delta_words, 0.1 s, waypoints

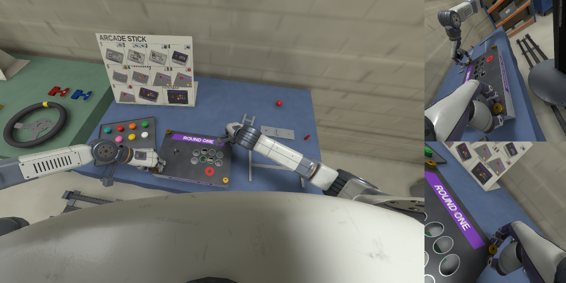R 87 649 357, 1 100 0, -21 0 98, 26, tips 15 27 124, 24 67 126, 6 67 125, -10 40 62, -22 39 57. L -251 650 212, -1 100 -1, -99 -1 -14, 26, tips 15 -26 125, 23 -67 126, 6 -67 125, -10 -40 66, -21 -39 58. Base. Head -3 62. Camera 728, 0 88 47, 100 0 0

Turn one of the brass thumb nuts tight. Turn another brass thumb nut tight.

R away 1 ccw 28 tipleft 1 close 1t500500500i500499500m500500500r500499503l501499503 L near 1 ccw 28 open 1t500499500i501499499m500500500r500500500l500500501 B500500500 E499500
